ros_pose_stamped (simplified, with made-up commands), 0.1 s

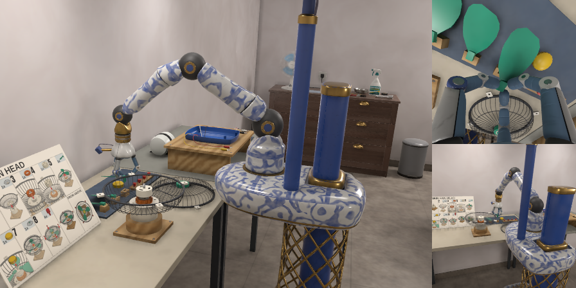R 593 91 72, 0 0 -100, 0 -100 0, 15, tips 0 -17 132, 13 8 132, -13 8 132. Base. Camera -199 1497 682, 28 -92 -28, -95 -30 4
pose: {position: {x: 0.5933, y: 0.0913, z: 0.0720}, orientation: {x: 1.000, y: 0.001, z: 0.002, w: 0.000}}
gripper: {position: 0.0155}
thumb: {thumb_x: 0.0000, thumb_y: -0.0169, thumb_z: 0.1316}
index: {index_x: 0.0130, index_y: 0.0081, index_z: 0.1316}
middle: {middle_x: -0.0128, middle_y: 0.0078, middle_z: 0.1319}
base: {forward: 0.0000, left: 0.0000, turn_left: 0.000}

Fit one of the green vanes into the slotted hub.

pose: {position: {x: 0.5929, y: 0.0917, z: 0.0760}, orientation: {x: 1.000, y: 0.001, z: 0.001, w: 0.000}}
gripper: {position: 0.0007}
thumb: {thumb_x: 0.0000, thumb_y: -0.0103, thumb_z: 0.1275}
index: {index_x: 0.0045, index_y: 0.0029, index_z: 0.1256}
middle: {middle_x: -0.0041, middle_y: 0.0018, middle_z: 0.1254}
